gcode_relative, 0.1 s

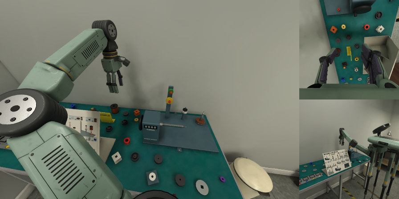R 691 248 299, -1 -2 -100, -100 8 1, 70. Base. Camera 243 12 554, 80 11 -58, 14 -99 0

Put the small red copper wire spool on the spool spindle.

G91 G1 X12.5 Y4.9 Z-19.3 A-1.3 B0.5 C-3.2 S69.9
